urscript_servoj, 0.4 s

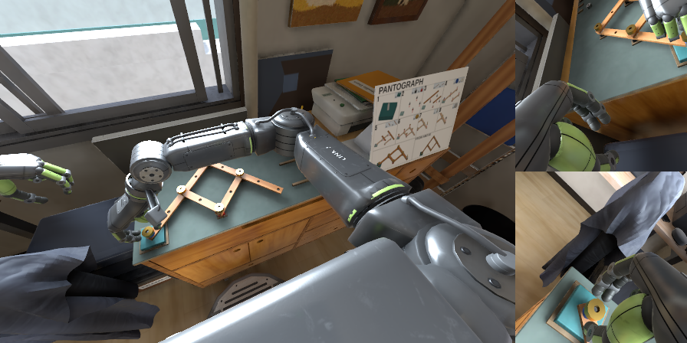R joints 83 2 -89 94 87 -54 -8, 346 183 59, 1 -1 -100, -12 99 -1, 32, tips 15 23 124, 24 70 125, 6 70 125, -10 41 64, -22 40 58. L joints 97 69 -93 81 124 -74 -61, 486 363 134, 0 0 -100, -34 94 0, 33, tips 15 -23 124, 23 -71 126, 6 -70 125, -10 -40 66, -21 -39 59. Torso joints 357. Base. Head -21 51. Camera 94 -25 500, 58 -23 -78, -36 -93 0
servoj([1.4409, 0.0425, -1.5588, 1.6324, 1.5107, -0.9473, -0.1327]) # right
rq_move(170) # right
set_thumb([0.015, 0.023, 0.124]) # right
set_index([0.024, 0.070, 0.125]) # right
set_middle([0.006, 0.070, 0.125]) # right
set_ring([-0.010, 0.041, 0.064]) # right
set_little([-0.022, 0.040, 0.058]) # right
servoj([1.6872, 1.2020, -1.6158, 1.4184, 2.1581, -1.2982, -1.0658]) # left
rq_move(168) # left
set_thumb([0.015, -0.023, 0.124]) # left
set_index([0.023, -0.071, 0.126]) # left
set_middle([0.006, -0.070, 0.125]) # left
set_ring([-0.010, -0.040, 0.066]) # left
set_little([-0.021, -0.039, 0.059]) # left
set_torso([0.357])
set_base([0.000, 0.000, 0.0000])
set_head([-0.3724, 0.8902])

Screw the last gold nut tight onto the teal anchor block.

servoj([1.3967, -0.0614, -1.4865, 1.3648, 1.8546, -1.1862, -0.8797]) # right
set_index([0.023, 0.070, 0.125]) # right
set_ring([-0.010, 0.040, 0.066]) # right
set_little([-0.021, 0.040, 0.059]) # right
servoj([1.6863, 1.2027, -1.6164, 1.4213, 2.1573, -1.2958, -1.0649]) # left
rq_move(169) # left
set_middle([0.006, -0.071, 0.125]) # left
set_torso([0.358])
set_base([0.000, 0.000, -0.0001])
set_head([-0.3704, 0.8906])
